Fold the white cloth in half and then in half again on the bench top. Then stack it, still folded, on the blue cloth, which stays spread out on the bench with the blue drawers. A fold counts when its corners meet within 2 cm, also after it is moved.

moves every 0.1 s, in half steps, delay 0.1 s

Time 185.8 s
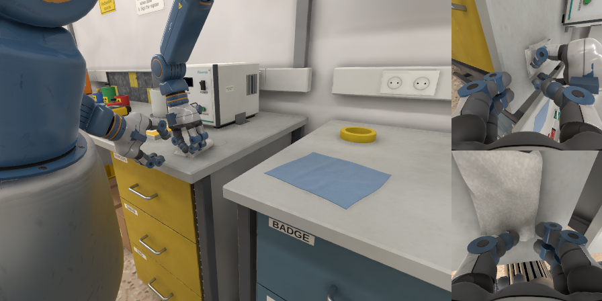C520 R473554416520597486580476445022t500476616i515521617m485521617e496448378 L455548400553557563537418544040t500532616i515470618m485469618e354493377

R500472500504500506500t500497500i500503500m500503500
R498462504507500510500t500493499i500509500m500509500
R497452512511500515500t500489499i500514500m500514500
R494448528511500515500
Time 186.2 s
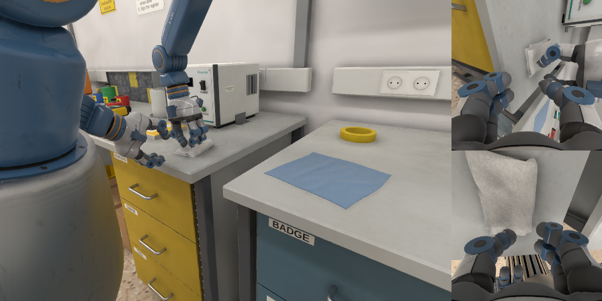C520 R473547417514598490581483444031t500472616i515525617m485525617e500442373 L455548400553557563537418544040t500532616i515470618m485469618e354493377

R490450541511500515500
R489460545511500517500
R492472538509500515500
R497486520506500508500
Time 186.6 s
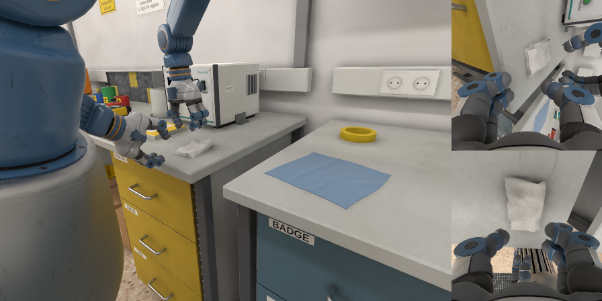C520 R471537425502600498582497443049t500463616i515535617m485535617e502440370 L455548400553557563537418544040t500532616i515470618m485469618e354493377

R498496506
hold
hold
R505506518t500502500i500497500m500498500 Lt500496500i500504500m500504500
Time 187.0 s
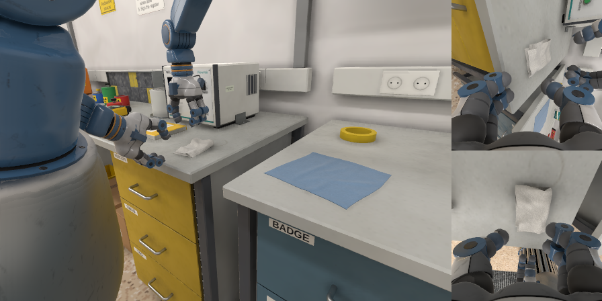C520 R470536427500600500582500443050t500463616i515535617m485535617e503440370 L455548400553557563537418544040t500532616i515470618m485469618e354493377

R510510537t500508500i500492500m500492500 Lt500491500i500509500m500510500
R513514551500498500500t500512500i500488500m500488500 Lt500487500i500513500m500513500
R515516559t500512500i500488500m500488500 L500500502t500497499i500503499m500503499
R515520561t500512500i500488500m500488500 L499498512494500506500t500494498i500505498m500506498
